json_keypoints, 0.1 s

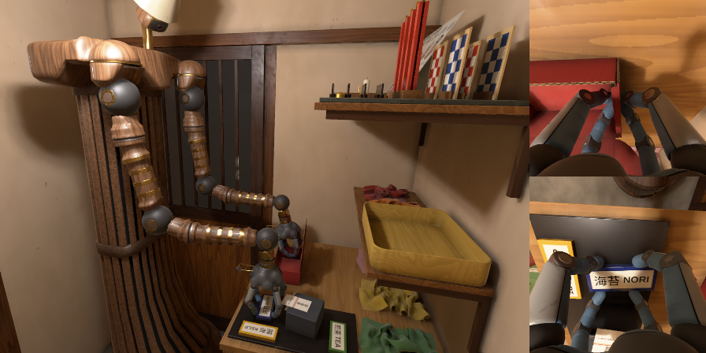R 594 -179 858, 0 0 -100, 66 75 0, 76, tips 0 -48 178, 50 -1 178, -1 48 178, -50 2 178. L 628 236 854, 24 1 -97, -69 70 -17, 12, tips 0 17 177, 15 -2 177, 1 -14 178, -16 2 177. Base. Camera 815 -1073 1624, -25 93 -26, 97 26 2
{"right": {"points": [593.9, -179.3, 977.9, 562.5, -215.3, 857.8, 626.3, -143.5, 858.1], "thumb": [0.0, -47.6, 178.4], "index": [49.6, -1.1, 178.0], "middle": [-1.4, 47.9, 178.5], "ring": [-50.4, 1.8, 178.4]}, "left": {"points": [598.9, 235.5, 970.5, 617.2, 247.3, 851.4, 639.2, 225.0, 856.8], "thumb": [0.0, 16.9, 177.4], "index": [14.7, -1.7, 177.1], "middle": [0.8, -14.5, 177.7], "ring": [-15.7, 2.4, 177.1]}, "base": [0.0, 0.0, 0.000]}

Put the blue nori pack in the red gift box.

{"right": {"points": [593.9, -179.8, 1013.2, 567.1, -210.4, 893.1, 621.2, -149.6, 893.2], "thumb": [0.0, -40.6, 176.4], "index": [40.6, 2.5, 175.9], "middle": [0.4, 37.3, 175.6], "ring": [-39.2, -0.4, 175.6]}, "left": {"points": [598.6, 235.4, 970.8, 621.0, 243.1, 852.7, 634.8, 229.1, 856.1], "thumb": [1.0, 9.7, 173.4], "index": [7.3, 6.4, 173.1], "middle": [-6.2, -4.5, 171.8], "ring": [-7.6, -6.5, 172.3]}, "base": [0.0, 0.1, 0.000]}
